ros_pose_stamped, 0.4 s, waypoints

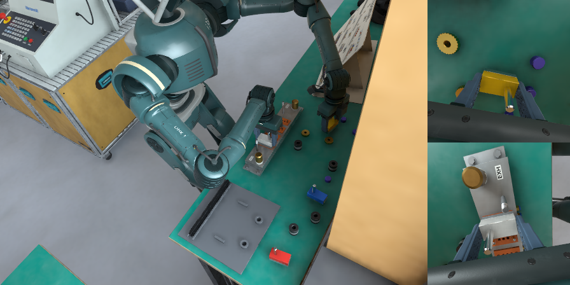R 337 -24 63, 1 0 -100, -100 8 -1, 55. L 513 156 27, 0 0 -100, 37 93 0, 55. Base. Camera 670 -676 961, -43 48 -76, 86 49 -17
right_pose: {position: {x: 0.3368, y: -0.0236, z: 0.0631}, orientation: {x: -0.679, y: 0.734, z: -0.002, w: 0.003}}
right_gripper: {position: 0.0553}
left_pose: {position: {x: 0.5127, y: 0.1557, z: 0.0275}, orientation: {x: 0.190, y: 0.982, z: 0.000, w: 0.001}}
left_gripper: {position: 0.0553}
base: {forward: 0.0000, left: 0.0000, turn_left: 0.000}

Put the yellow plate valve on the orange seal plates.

right_pose: {position: {x: 0.3368, y: -0.0235, z: 0.0601}, orientation: {x: -0.679, y: 0.734, z: -0.002, w: 0.003}}
right_gripper: {position: 0.0653}
left_pose: {position: {x: 0.5128, y: 0.1557, z: 0.0282}, orientation: {x: 0.190, y: 0.982, z: 0.000, w: 0.001}}
left_gripper: {position: 0.0471}
base: {forward: 0.0000, left: 0.0001, turn_left: 0.000}
